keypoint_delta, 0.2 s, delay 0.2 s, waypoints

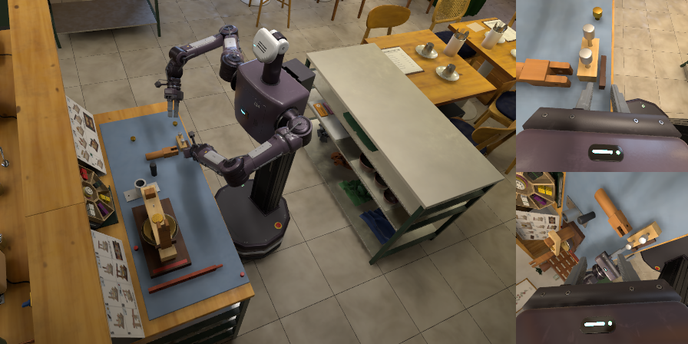R -246 1280 1291, 4 70 -72, 28 68 68, 56. L -154 1452 1223, -27 71 65, 92 0 39, 32. Base. Camera 1490, 11 79 61, 99 -13 0

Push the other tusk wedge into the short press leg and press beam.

R500500500501500500500500500 L498511506499500501499500500 B500500500
